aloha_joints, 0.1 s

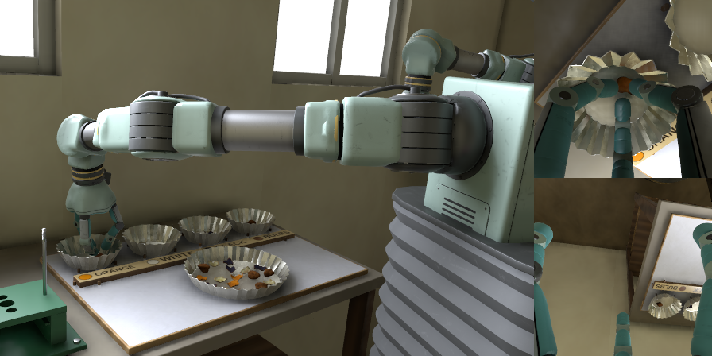R joints 103 23 -84 104 -117 121 132, 448 -64 259, 0 0 -100, 0 100 0, 142, tips 0 -82 147, 71 41 147, -71 41 147. L joints 79 66 -95 49 -99 84 -126, 500 619 40, 13 -11 -99, 14 -98 13, 14, tips 0 16 146, 12 -7 145, -12 -7 145. Torso joints 346. Base. Camera -560 646 468, 91 -33 -24, -32 -94 9
[1.386, 1.143, -1.656, 0.848, -1.726, 1.469, -2.200, 0.10, 0.000, 0.016, 0.146, 0.012, -0.007, 0.145, -0.012, -0.007, 0.145, 1.796, 0.399, -1.468, 1.815, -2.043, 2.104, 2.297, 1.00, 0.000, -0.082, 0.147, 0.071, 0.041, 0.147, -0.071, 0.041, 0.147, 0.346, 0.000, 0.000, 0.000]

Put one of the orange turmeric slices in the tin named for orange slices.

[1.482, 1.227, -1.683, 1.070, -1.833, 1.530, -2.036, 0.17, 0.000, 0.020, 0.147, 0.017, -0.010, 0.146, -0.017, -0.009, 0.146, 1.796, 0.400, -1.467, 1.817, -2.043, 2.105, 2.298, 1.00, 0.000, -0.082, 0.147, 0.071, 0.041, 0.147, -0.071, 0.041, 0.147, 0.346, 0.000, 0.000, -0.001]
